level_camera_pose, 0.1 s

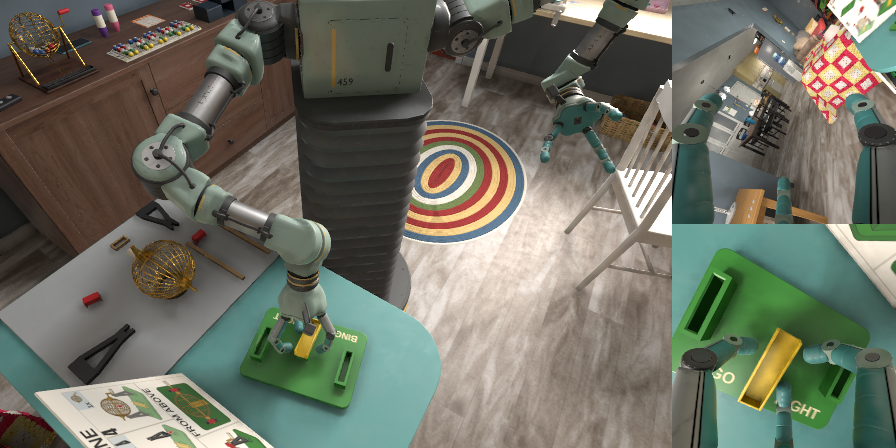R -63 754 352, -5 93 -36, -95 7 31, 53, tips 0 -40 143, 26 16 134, -28 16 135. L 532 490 659, -12 7 -99, -90 41 14, 142, tips 0 82 147, 71 -41 147, -71 -41 147. Base. Camera 1591, 1 74 67, 100 -1 0
R484689338495593464405507531053t500500500i500500500m500500500 L633622415488507401410541514142t500500500i500500500m500500500 B500500500

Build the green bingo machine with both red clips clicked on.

R484688338495593464405507531052t500506492i502500500m500500499
